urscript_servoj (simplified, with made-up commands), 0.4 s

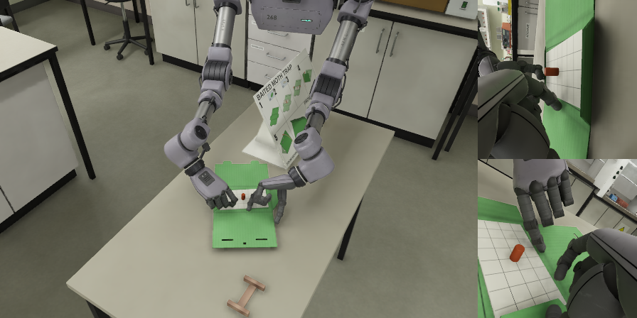R joints 46 -2 45 44 -71 -63, 666 -107 9, 2 23 -97, 52 83 20, 16, tips 16 25 108, 23 69 109, 5 43 75, -11 40 66, -27 37 59. L joints 38 -11 57 41 -67 -124, 681 18 20, 68 -21 -70, 28 96 -2, 54, tips 15 1 125, 25 -94 125, 5 -44 74, -11 -40 66, -27 -37 60. Torso joints 478. Base. Camera 1448 100 921, -73 -15 -67, -21 98 1
right: servoj([0.8006, -0.0367, 0.7936, 0.7671, -1.2361, -1.0913])
right: rq_move(213)
right: set_thumb([0.016, 0.025, 0.108])
right: set_index([0.023, 0.069, 0.109])
right: set_middle([0.005, 0.043, 0.075])
right: set_ring([-0.011, 0.040, 0.066])
right: set_little([-0.027, 0.037, 0.059])
left: servoj([0.6589, -0.1977, 1.0015, 0.7175, -1.1643, -2.1656])
left: rq_move(110)
left: set_thumb([0.015, 0.001, 0.125])
left: set_index([0.025, -0.094, 0.125])
left: set_middle([0.005, -0.044, 0.074])
left: set_ring([-0.011, -0.040, 0.066])
left: set_little([-0.027, -0.037, 0.060])
set_torso([0.478])
set_base([0.000, 0.000, 0.0000])

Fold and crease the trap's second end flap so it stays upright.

right: servoj([0.7880, -0.0450, 0.8062, 0.7455, -1.2277, -1.0927])
right: rq_move(208)
right: set_thumb([0.015, 0.023, 0.109])
right: set_index([0.023, 0.068, 0.110])
right: set_middle([0.005, 0.044, 0.075])
left: servoj([0.6524, -0.2020, 0.9986, 0.6928, -1.1601, -2.1695])
left: rq_move(114)
left: set_thumb([0.015, 0.000, 0.125])
left: set_index([0.025, -0.091, 0.126])
